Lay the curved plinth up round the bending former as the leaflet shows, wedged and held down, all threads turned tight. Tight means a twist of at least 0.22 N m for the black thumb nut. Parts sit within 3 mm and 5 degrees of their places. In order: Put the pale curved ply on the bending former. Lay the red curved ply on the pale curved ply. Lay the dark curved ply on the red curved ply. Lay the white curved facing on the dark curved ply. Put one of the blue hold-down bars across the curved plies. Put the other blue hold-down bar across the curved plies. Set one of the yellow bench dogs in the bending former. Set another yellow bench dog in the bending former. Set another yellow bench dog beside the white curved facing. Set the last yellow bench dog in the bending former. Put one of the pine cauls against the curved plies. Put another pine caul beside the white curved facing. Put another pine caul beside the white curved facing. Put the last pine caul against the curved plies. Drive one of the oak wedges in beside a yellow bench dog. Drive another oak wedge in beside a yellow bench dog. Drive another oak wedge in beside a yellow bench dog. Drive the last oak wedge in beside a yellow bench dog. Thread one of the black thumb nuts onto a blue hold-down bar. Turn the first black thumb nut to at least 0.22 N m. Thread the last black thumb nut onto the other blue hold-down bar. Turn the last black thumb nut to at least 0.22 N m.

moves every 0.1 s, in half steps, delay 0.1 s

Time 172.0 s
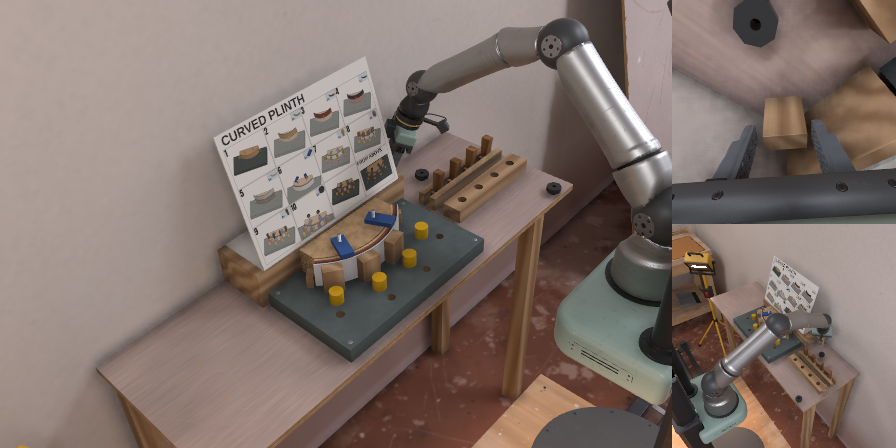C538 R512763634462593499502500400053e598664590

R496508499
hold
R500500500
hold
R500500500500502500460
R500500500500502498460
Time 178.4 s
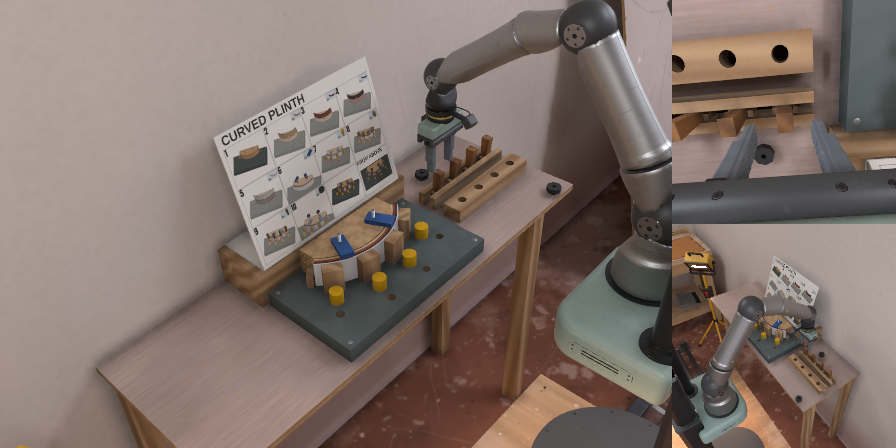C538 R544748615500600500430500429053e602643565

R498522498500498500500
R498536498
R500540498
R500536500
R500526500
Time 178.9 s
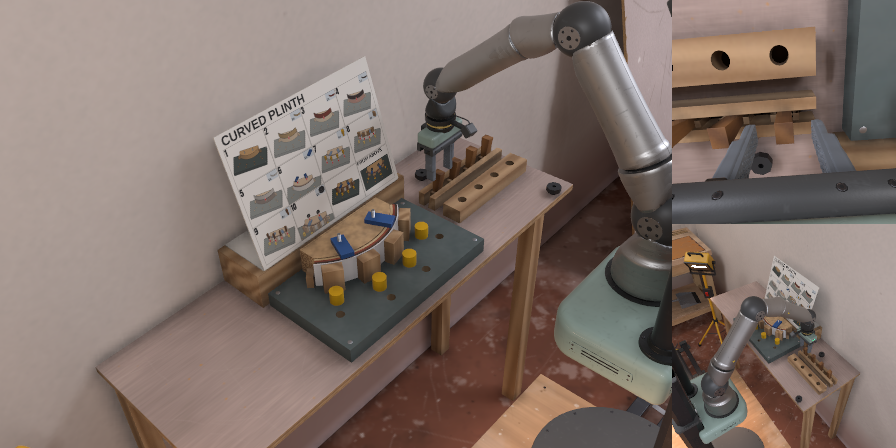C538 R544756615500600500430500428053e600646567

R500514500
hold
hold
hold
R500500500500500500460
R500500500500500500460
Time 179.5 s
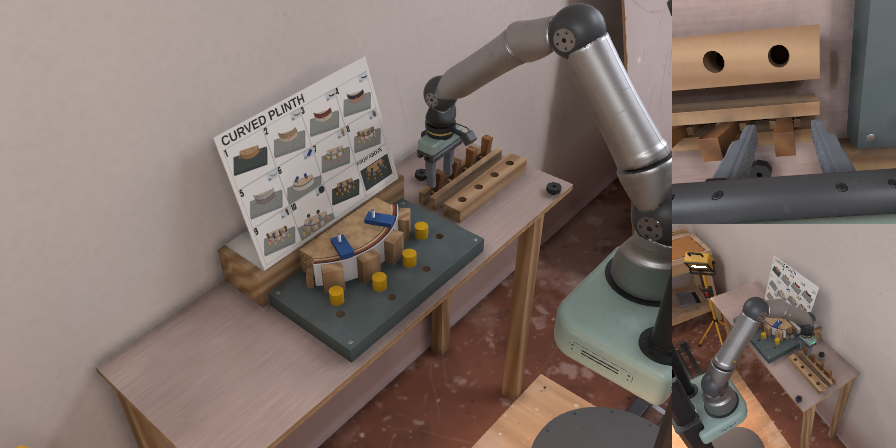C538 R544759615500600500430500428053e599647568

R500500500500500500460
hold
hold
hold
R500492500
R500478500
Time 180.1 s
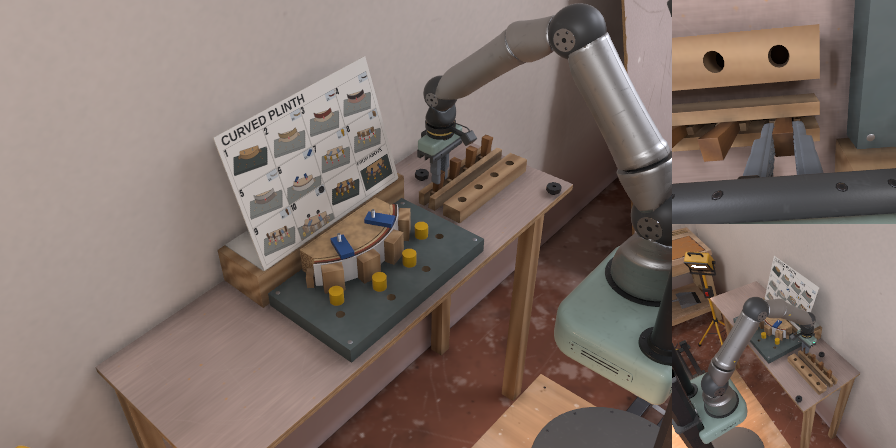C538 R544759615500600500430500428017e599646567

R500460500
R500446500
R498448487
R498464469500504500500
R497478438500508500500
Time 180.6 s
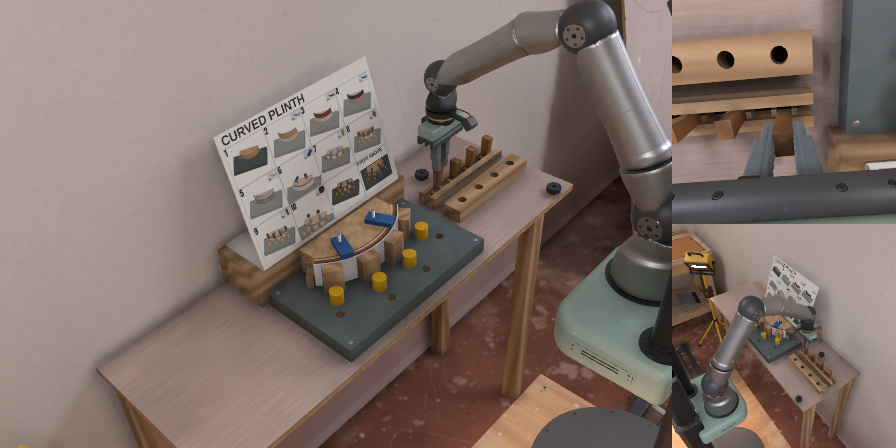C538 R543747613500600500430500428017e603642562

R495482407500512500500
R493482387498514500500
R492482378498514498500
R493482377500514498500
R493482375500516500500
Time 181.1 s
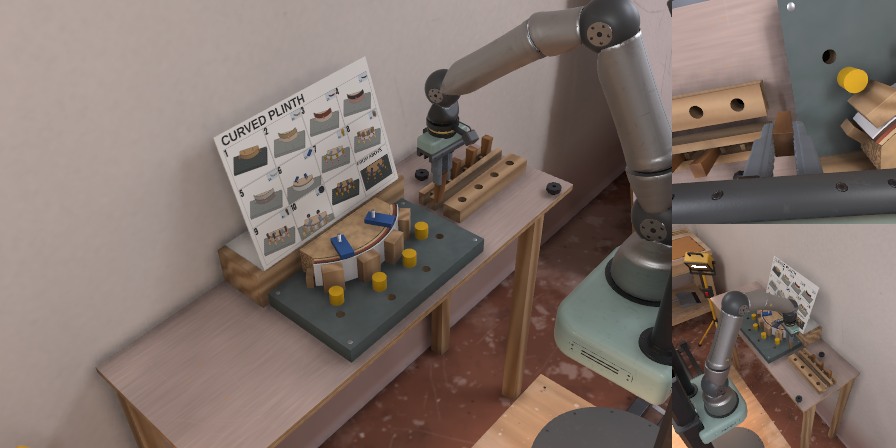C538 R542743589500600500423500436017e608636550

R489484374498518500500
R481484376498518500500
R463486381500518500500
R450488387500520500500
R432492396498520500500
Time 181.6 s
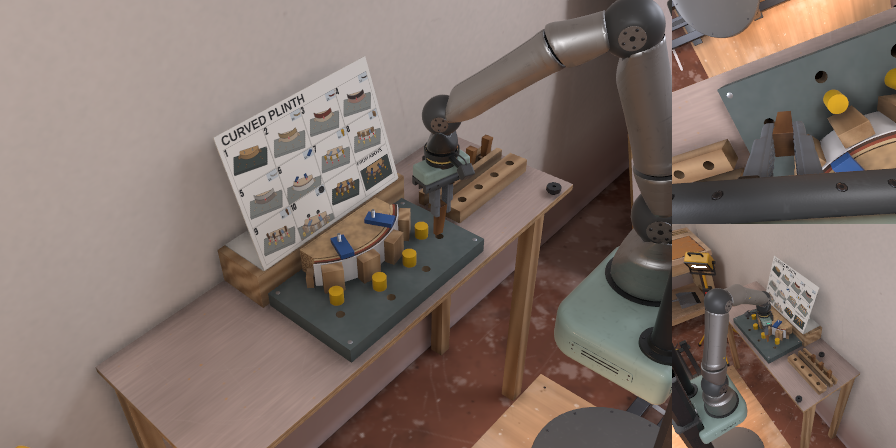C538 R536738552501600501412501452017e610632536

R416496407498520502500
R403500421500520502500
R393502433500518500500
R387504442500518502500
R386506448500520502500
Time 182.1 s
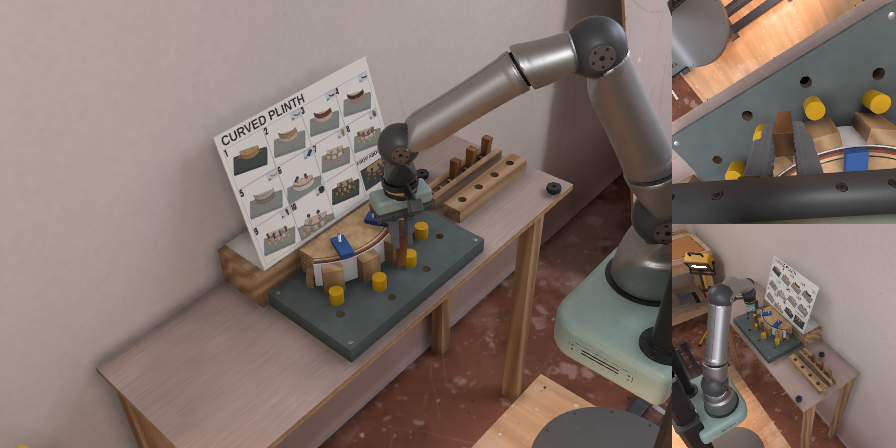C538 R510737529501600500405501469017e589642532

R388508458500518502500
R392514478500514502500
R418514503500510502500
R451512523500506502500
R478510528
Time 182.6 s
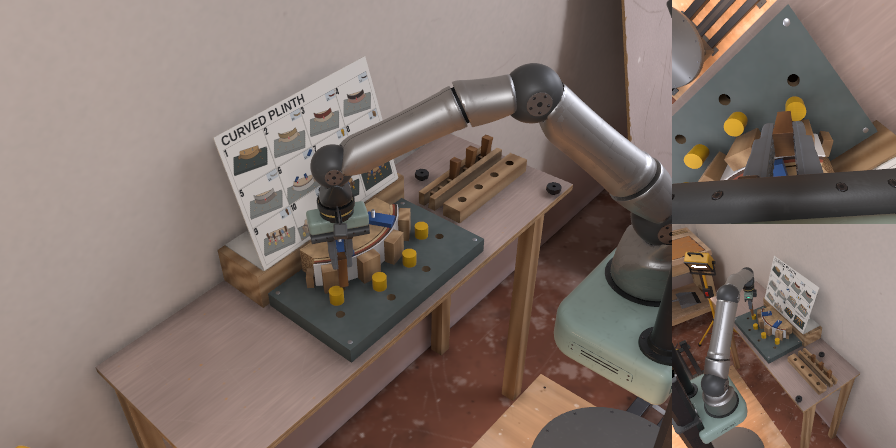C538 R483740522501600500402501482017e570658530

R493506517
hold
hold
R499502504
R499504506502500498500
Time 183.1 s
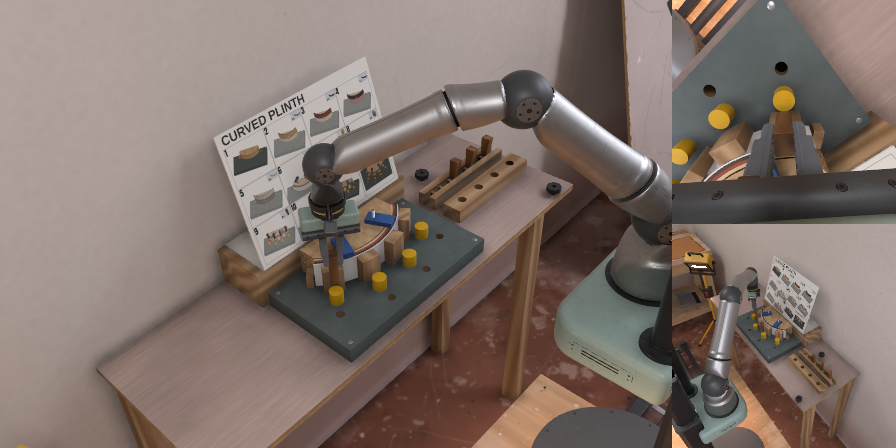C538 R482741526500600500402500483017e569658531

R499510506
R500516502
R500518500
R500516500
R500510500
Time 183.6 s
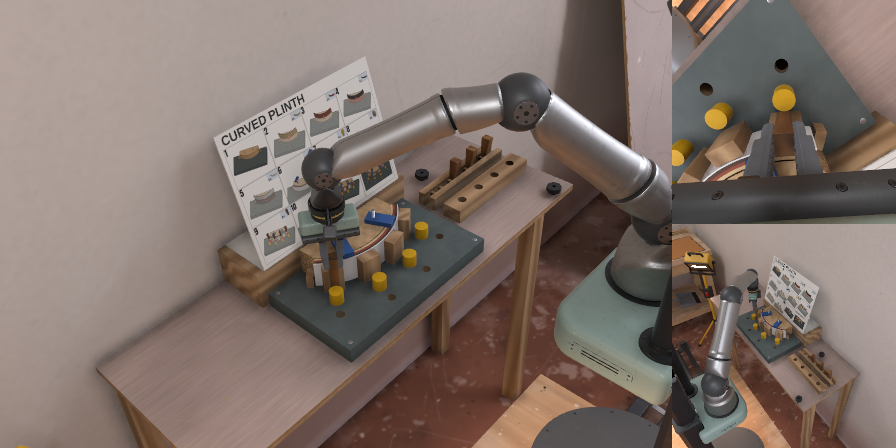C538 R482745526501600501402501483017e568660531

R500504500
hold
hold
R500506500
R500512500
R500512500
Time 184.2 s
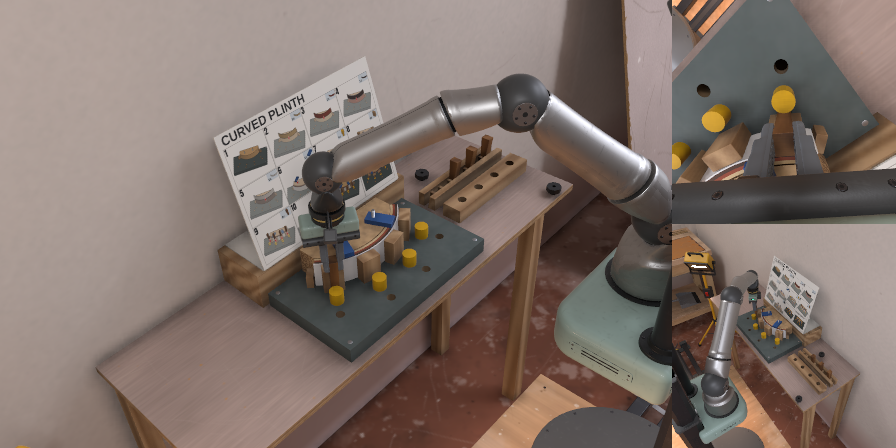C538 R482746526500600501402501483017e567660531

R500508500
hold
hold
hold
R500502498500500500511
hold
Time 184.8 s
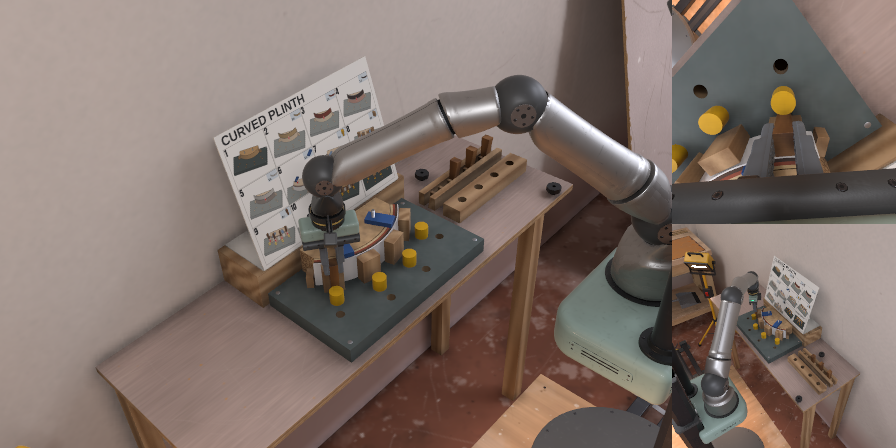C538 R481748527500600501402501483017e567661531

R500500500
hold
R500486500
R500464500
R507440507
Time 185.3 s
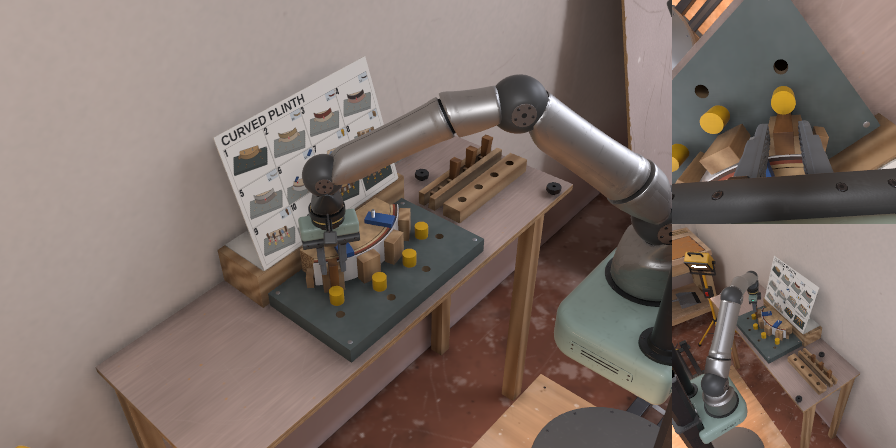C538 R482744526501600501402501483028e568660531

R516420521500496500500
R532426547500490500500
R553456575500486500500
R566482594500486500500e559456546
R571490597498484500500
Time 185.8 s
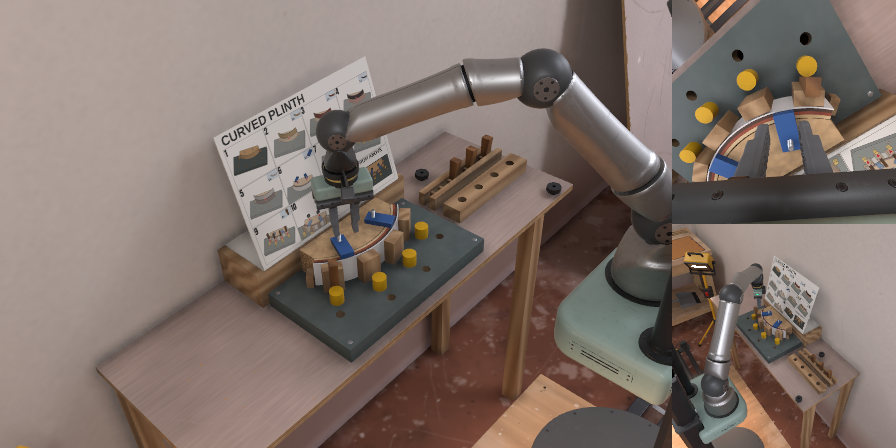C538 R493730542500600501403500474028e580649538

R571494597498482498500
R571498597500484498500
R571502597500484500500
R571506599500482500500
R569510598500482500500
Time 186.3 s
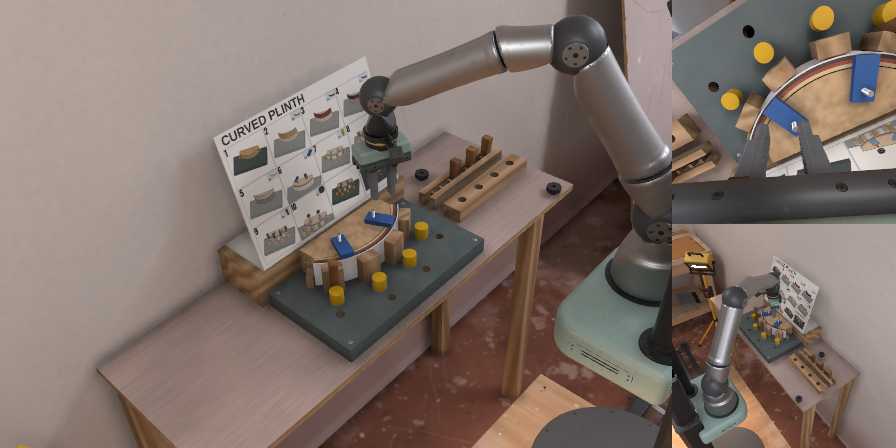C538 R512730569500600500409500458028e595641547

R569516597500484500500
R572520595500484500500
R572524595500484498500
R569528597500484498500
R568534594500482500500
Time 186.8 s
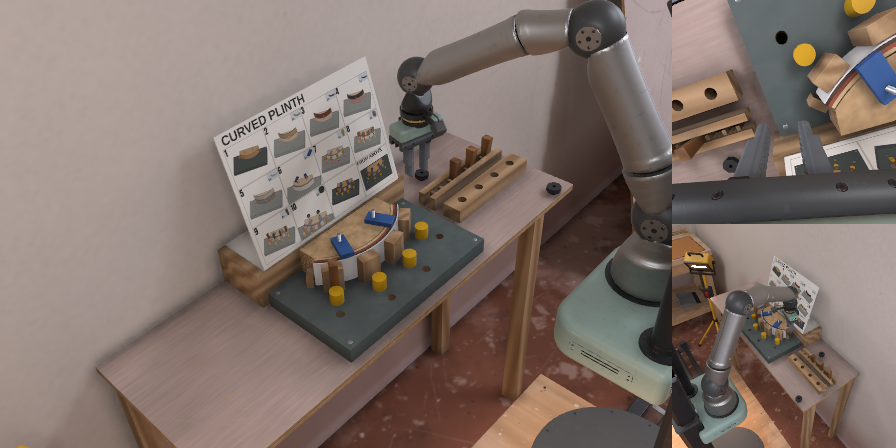C538 R530735593500600500416500446028e602639553

R568536592500482500500
R566536592502484500500
R565536590502486500500
R560534583500486500500
R548526568500488498500
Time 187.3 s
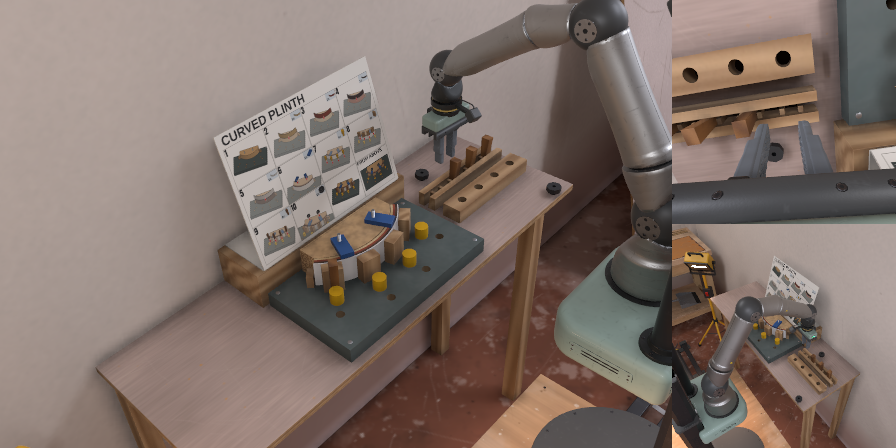C538 R548745618500600500426500433028e607641564

R534520547500492498500
R520510526
R510504512502498500500
hold
R498500500500500500500
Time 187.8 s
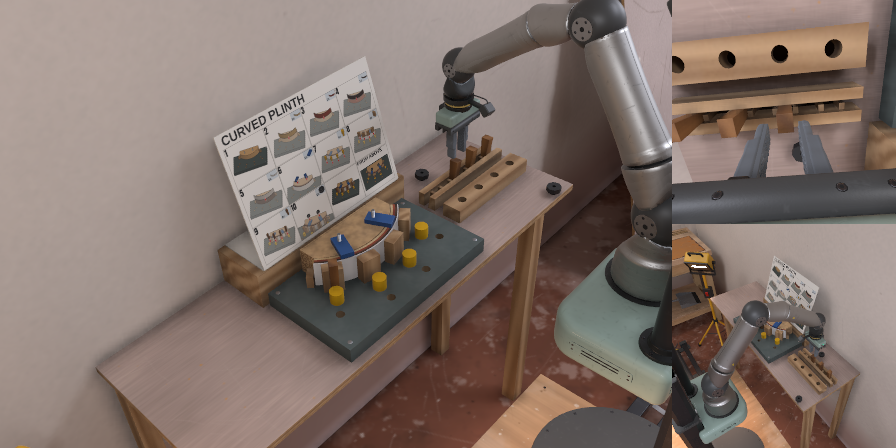C538 R555748627500600500430500429028e608644570

R498500500
R500508498
R500522498500498500500
R498534500
R498540500500498500500
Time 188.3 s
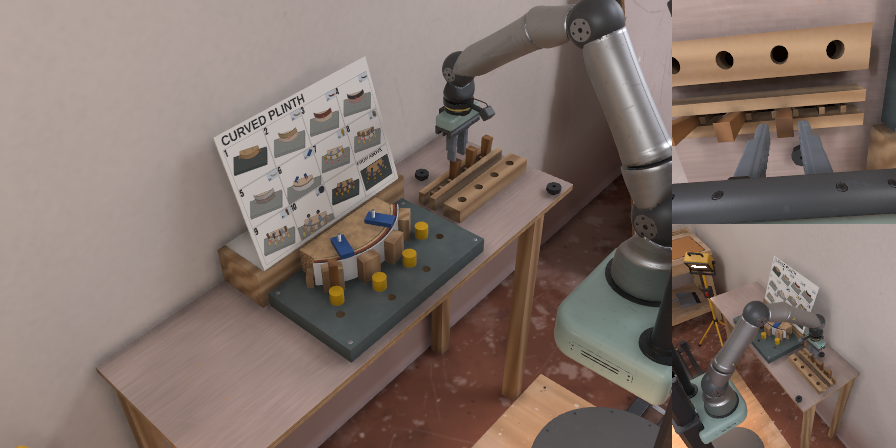C538 R555753627500600500430500428028e607645571

R500536498
R500526498
R500514500
R500506500
hold
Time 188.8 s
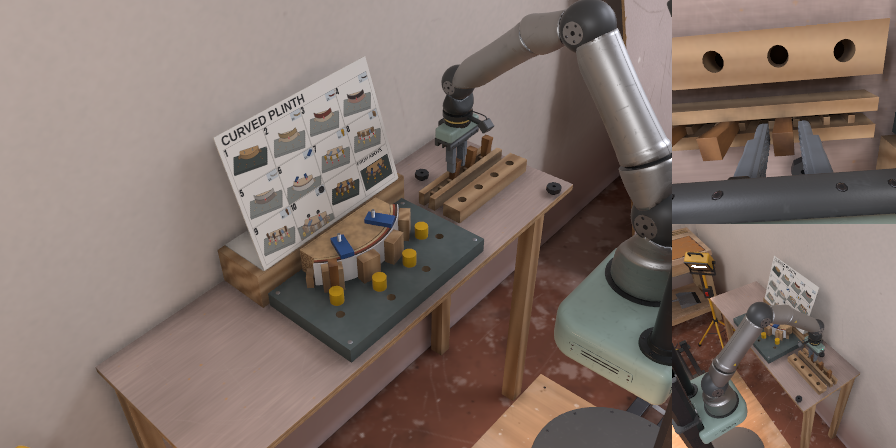C538 R555759627500600500431500428028e605647574

hold
hold
R500500500500500500472
hold
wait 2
R500492500
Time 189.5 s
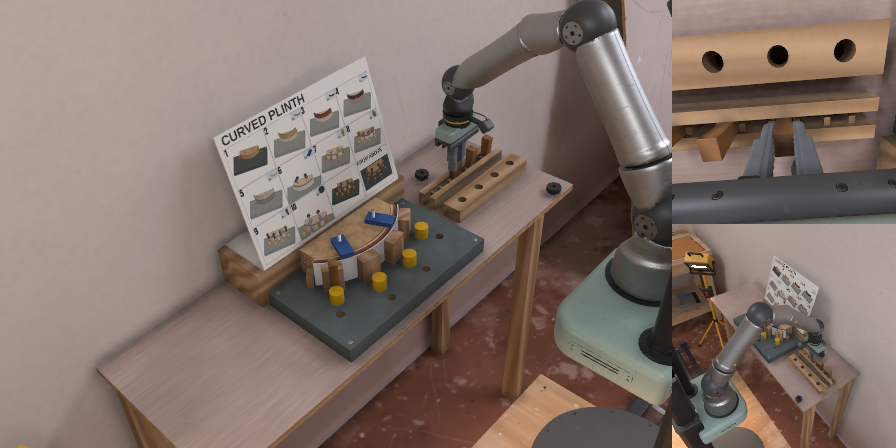C538 R555759627500600500431500428017e605647574

R500478500
R500460500
R500446500
R496446491498496500500
R487462473498492500500
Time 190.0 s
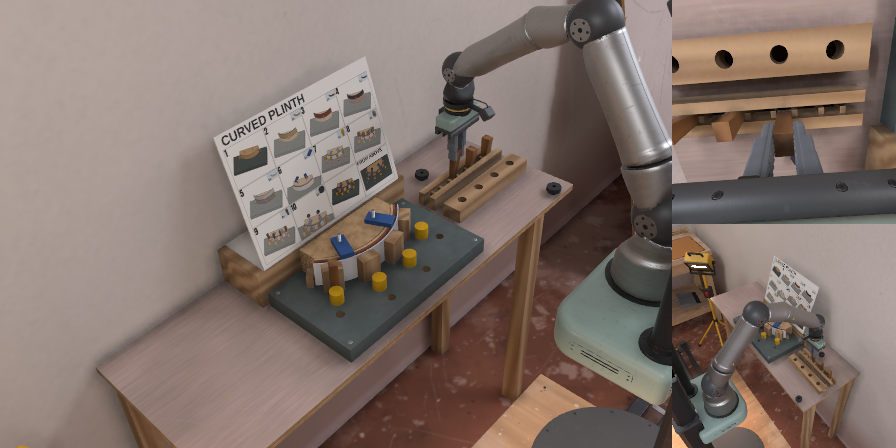C538 R555748626500600500432500427017e608644570

R473472448500484500500
R460474421500474500500
R451474403500468500500
R447476394500466500500
R445484390500464500500
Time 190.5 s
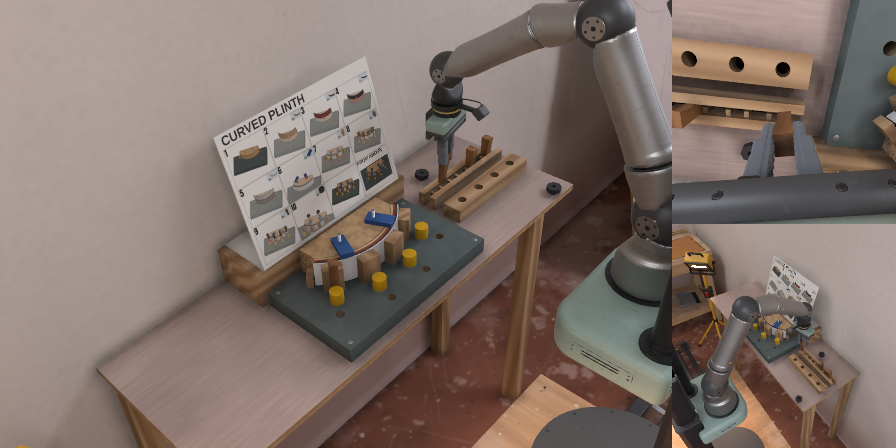C538 R543741604500600500451500413017e609638559

R443492390500464500500
R445500394500466500500
R450506399500468500500
R459508417500472500500
R470506441498480500500
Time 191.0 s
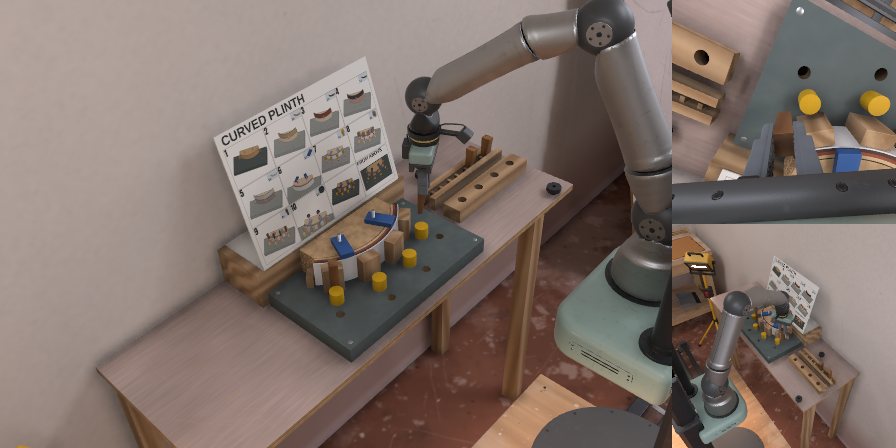C538 R530741578500600501479501402017e605638552

R482502466498490502500
R492500486
hold
R500500500500500500500
hold
R500502502500498500500
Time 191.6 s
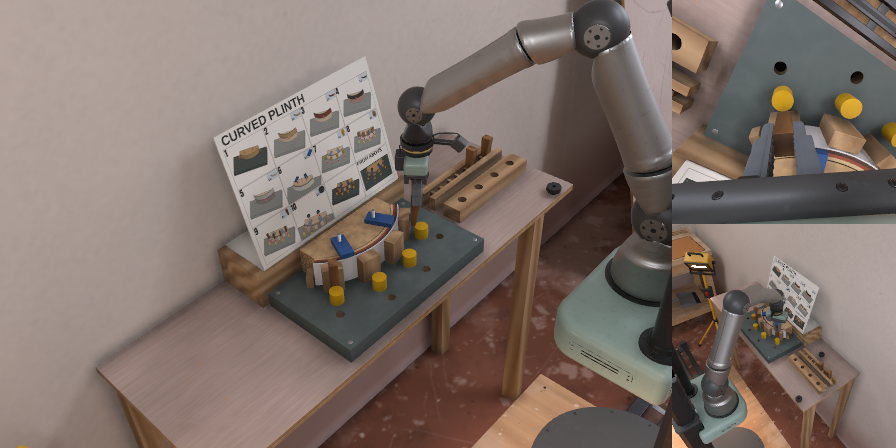C538 R527741572500600500485500401017e603638551

R495504503502498500500
R494508501502498500500
R496514499
R500518500
R502518500
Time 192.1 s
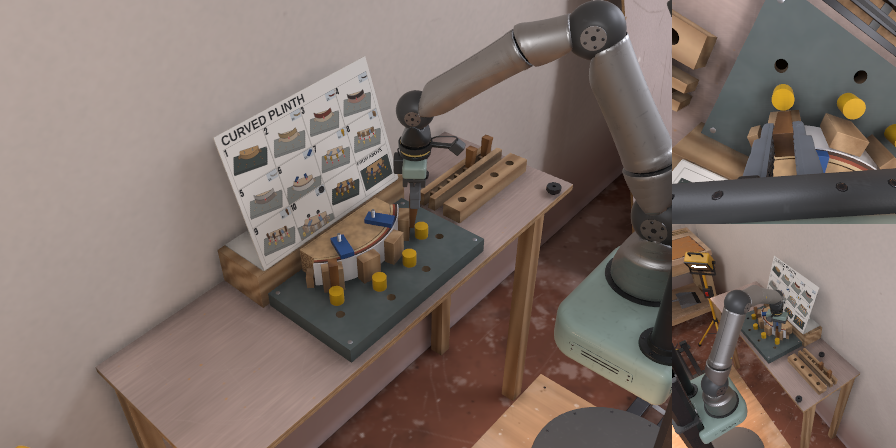C538 R526744572500600501487501401017e601639552

R502514500e498504512
hold
hold
hold
R500500500
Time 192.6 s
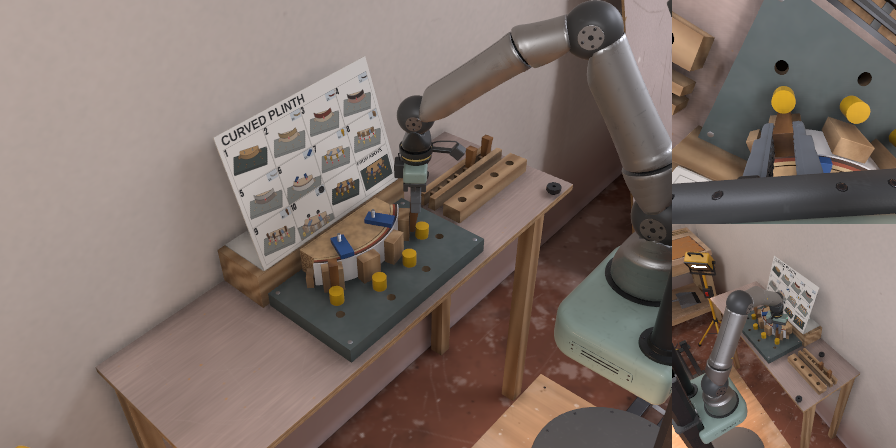C538 R526746572500600501487501401017e601639553

R500502500
R498506500
R496510499
R498510502
R498508502
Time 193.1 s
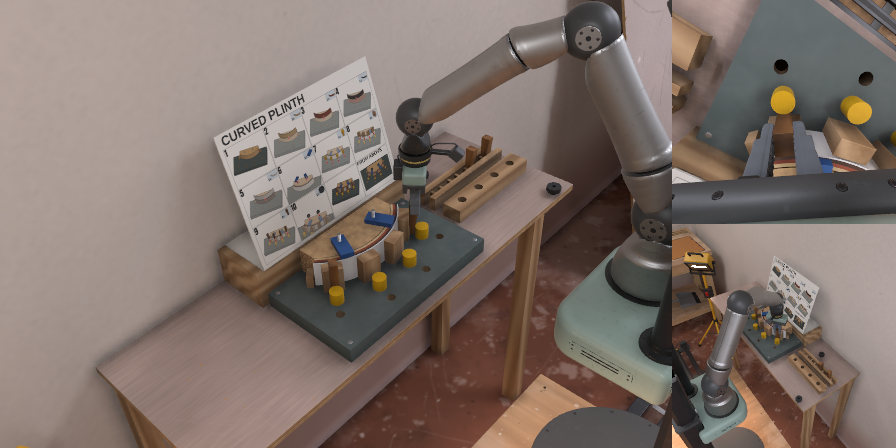C538 R526748572500600501487501401017e600640554

R500504500
hold
R500500500
hold
R500500500500500500511
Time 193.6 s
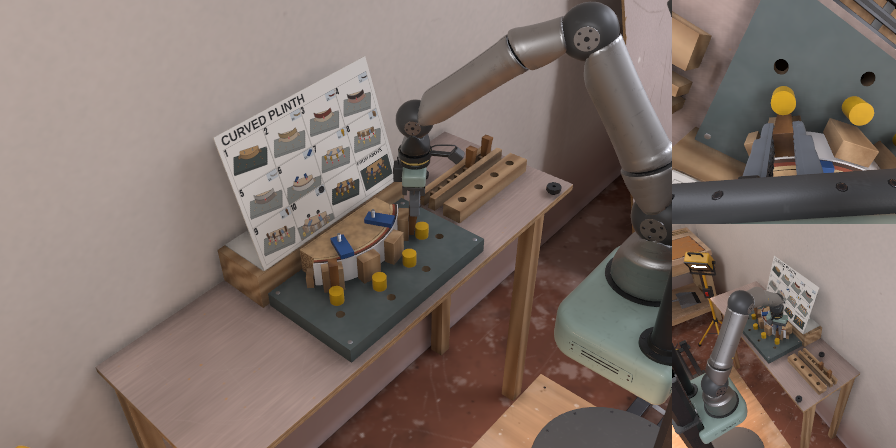C538 R526748572500600501487501401017e600640554

hold
hold
hold
R500496500
R500476500
R502452502
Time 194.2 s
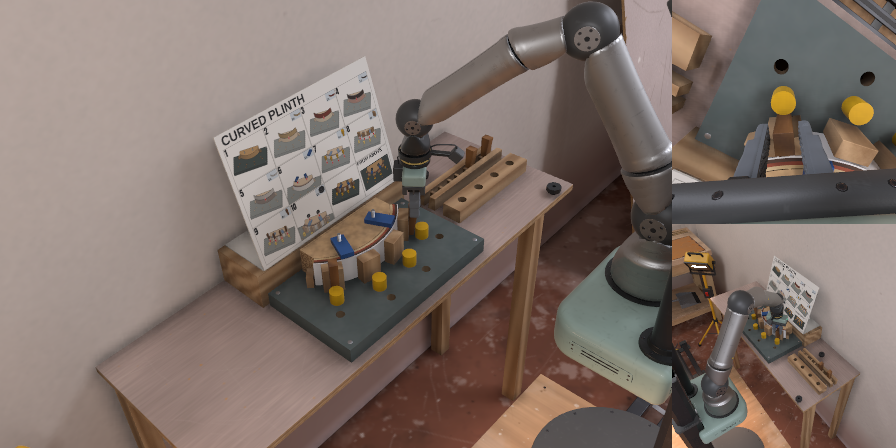C538 R526746572500600501487501401028e601640553

R508430514500506500500
R519420530500512500500
R538440560500516500500
R551468585498520500500
R559488599498524500500
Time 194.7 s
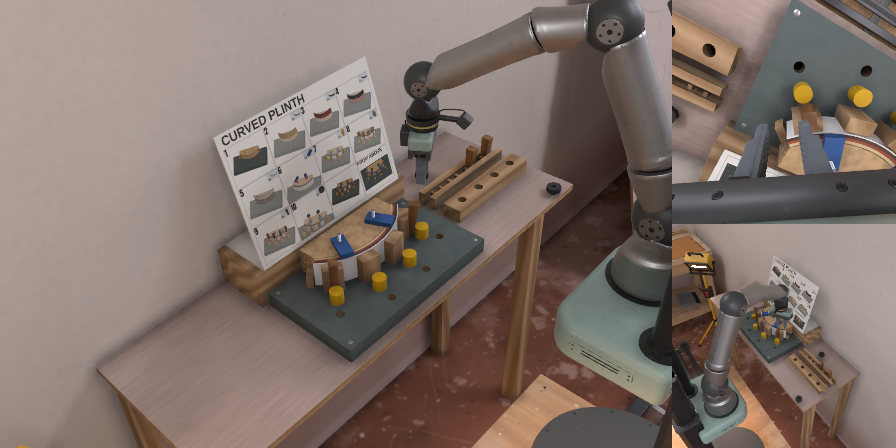C538 R533730585499600501475500403028e610635551

R561498599500526500500
R561508599500528498500
R559518599500528498500
R557530596500526500500
R556538592500526500500
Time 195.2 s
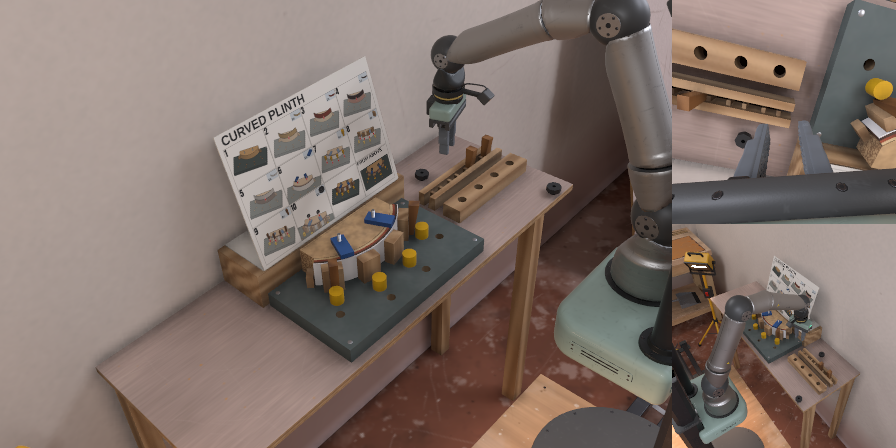C538 R550733612500600500451500413028e613637559

R556546590500526500500
R553550587500524500500
R548548580500522500500
R542542569500518500500
R531530551502514498500
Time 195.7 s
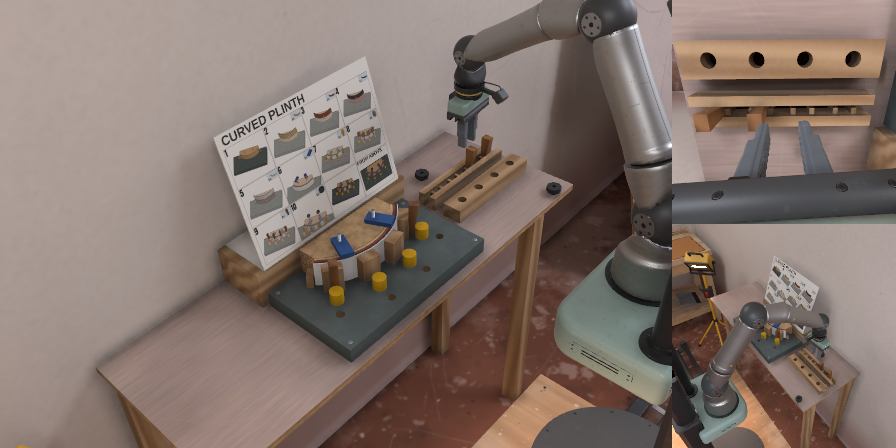C538 R564746634500600499434499425028e612643572

R520520532502510498500
R509510516
hold
hold
R498502498
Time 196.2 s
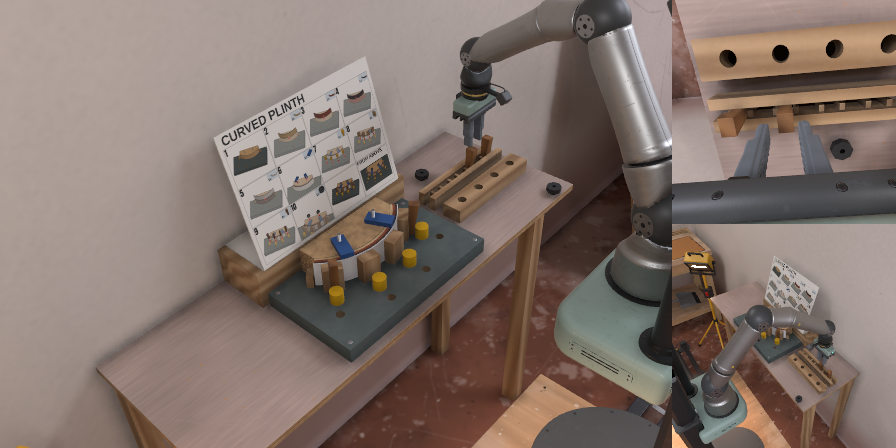C538 R566748639500600500430500428028e612645575

R500514498500502500500
R500530498
R500538500
R498538500
R500532498
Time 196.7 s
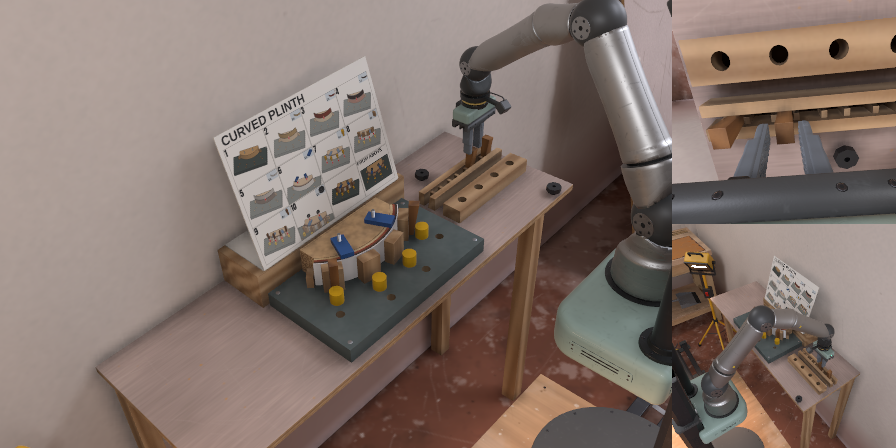C538 R566756638500600500430500429028e610647577

R500520500
R500508500
hold
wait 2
R500500500498500502472
hold
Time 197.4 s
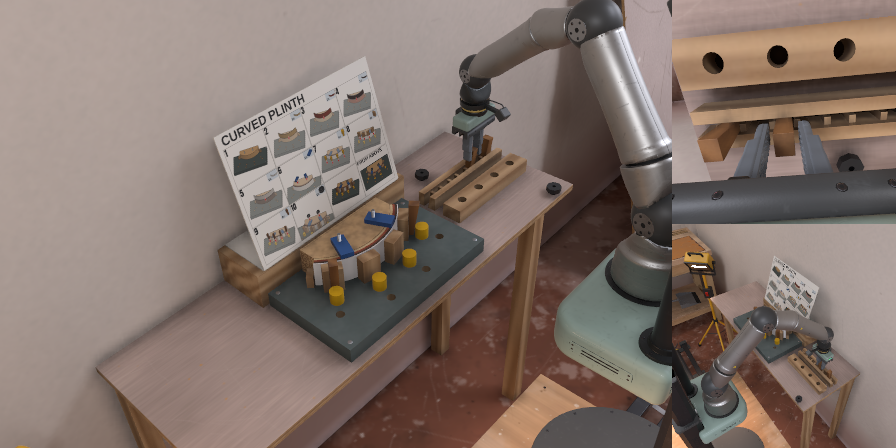C538 R566759638500600500430500429028e610648578

R500500500500500500500
hold
R500492500
R500480500
R500462500
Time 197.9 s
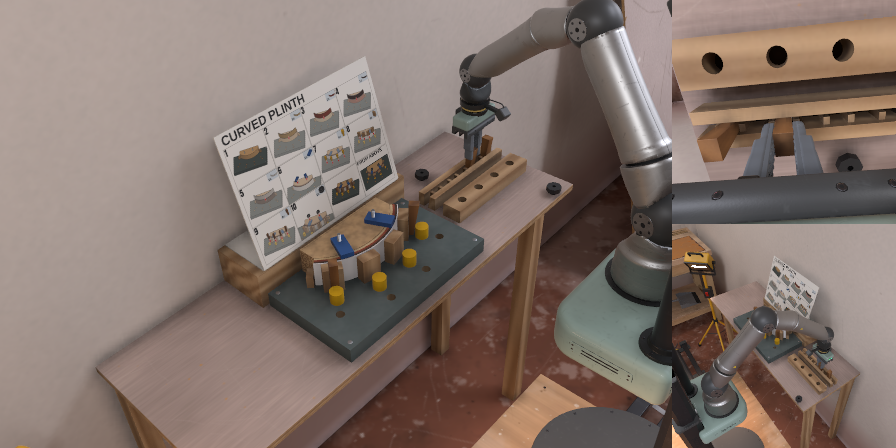C538 R566758638500600500430500429017e610648578

R500444500
R498446489
R493462472
R484476444500496500500
R476478412500494500500
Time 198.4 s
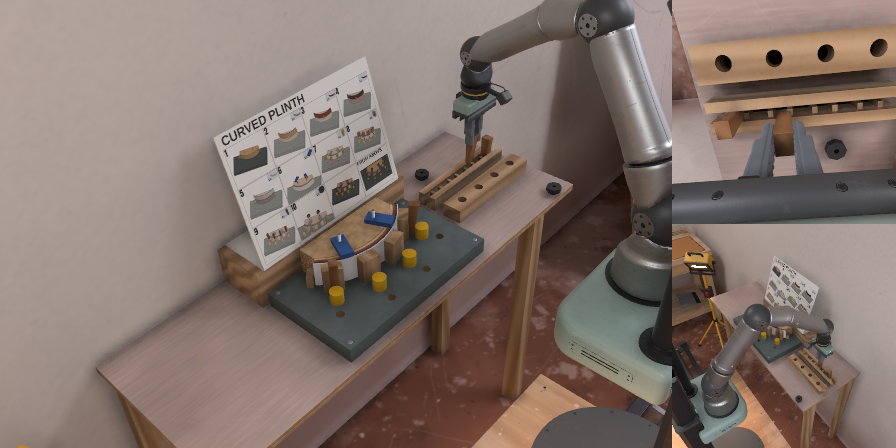C538 R565746634500600500430500429017e613642570

R472476391500494500500
R471474385500492500500
R467476384498492500500
R463478381498492500500
R455484382500492500500
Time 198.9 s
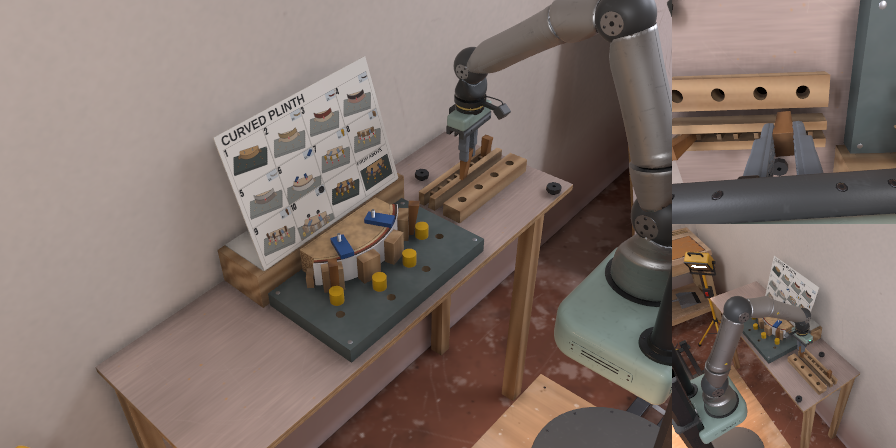C538 R557739604500600500435500424017e616634552

R450488387500492500500
R441492391498490500500
R437498392498492500500
R430502395500492500500
R426504398500490500500
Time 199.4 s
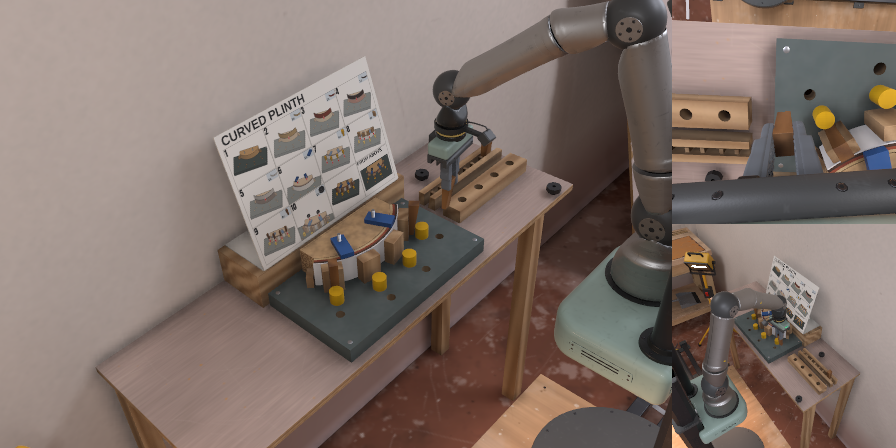C538 R541737573500600500441500419017e613633544

R426508407500492500500
R428512419500494500500
R432514438498496502500
R448514464498498502500
R468510486
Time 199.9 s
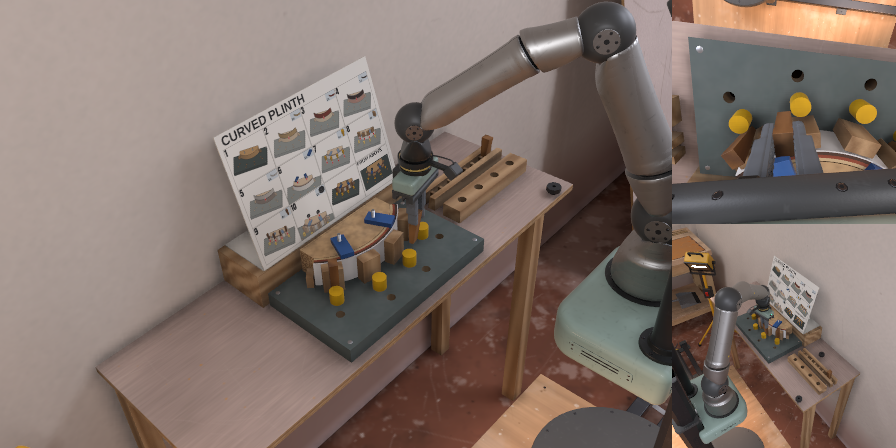C538 R523740552501600500446500416017e602637543

R487504495
hold
hold
hold
R497502504
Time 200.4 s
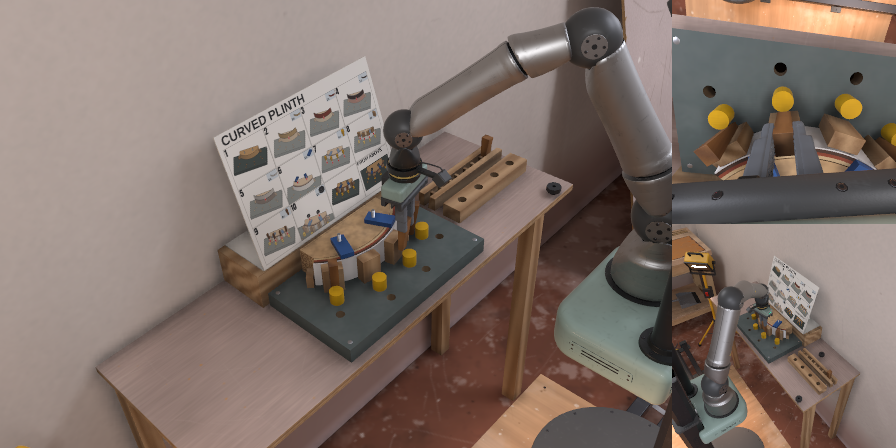C538 R519741550500600500446500416017e598638544

R495506505
R495510503
R498514500e494506509
R500518500
R500518502
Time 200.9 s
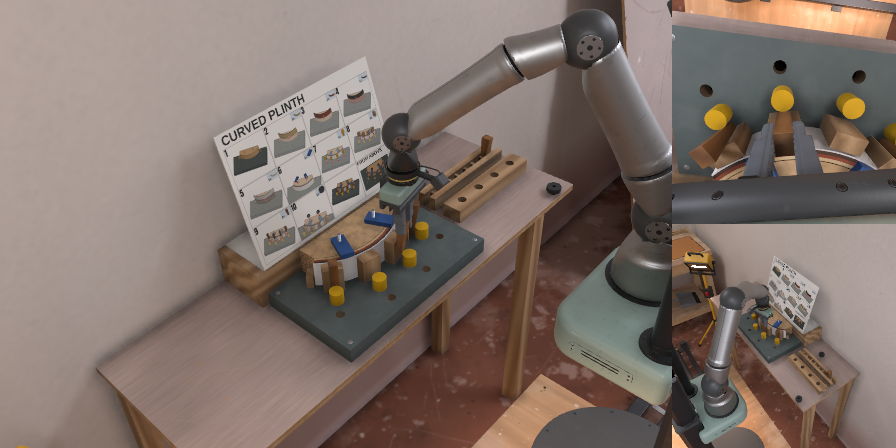C538 R518744551500600500446500416017e596640546

R500510500
hold
hold
R500508500
R498514500
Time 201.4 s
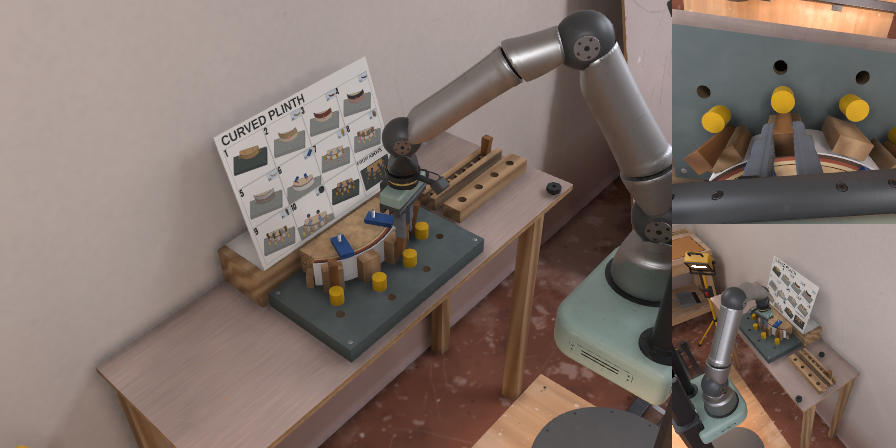C538 R518746551500600500446500416017e595640546

R498512500
R500508500
hold
hold
R500500500
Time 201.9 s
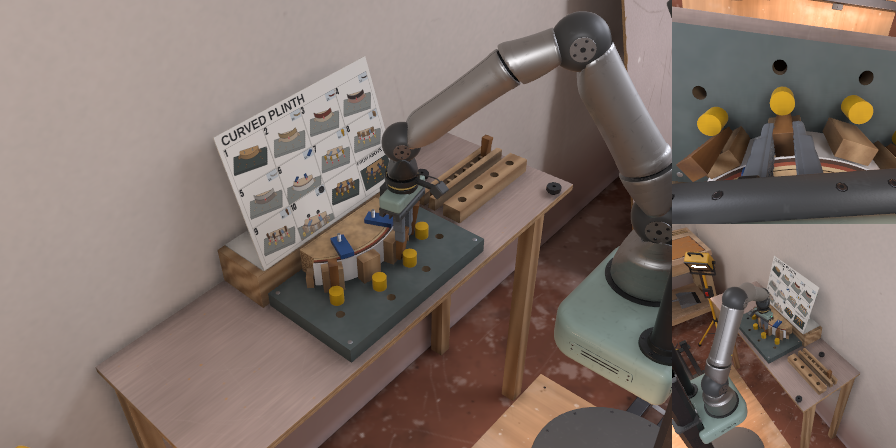C538 R518748551500600500446500416017e594641546

hold
R500500500500498500511
hold
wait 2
R500496500
R500476500
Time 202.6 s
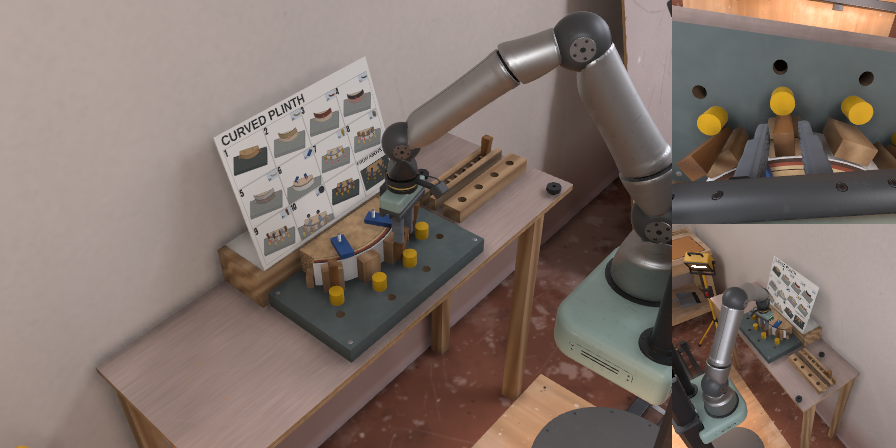C538 R518748551500600500447500415028e594641546

R502450502
R511426518500502500500
R523418539500504500500
R542442569500506500500
R555472596
